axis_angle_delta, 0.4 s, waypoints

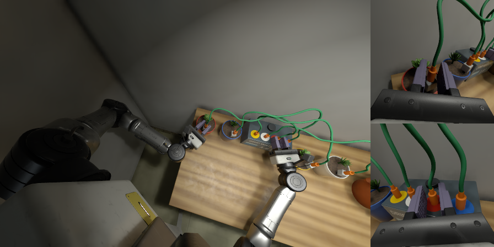R 604 -141 120, 66 75 0, 75 -66 0, 25. L 415 128 141, 100 -2 0, -2 -100 0, 23. Head 45 69. Camera 199 39 728, 26 26 -93, 71 -71 0

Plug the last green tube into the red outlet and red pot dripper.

right position: 0.1 0.0 0.3; rotation: -0.79 0.10 0.60 0.2; gripper: 2.8
left position: 0.1 0.0 0.4; rotation: 0.60 -0.79 -0.11 0.1; gripper: 2.8
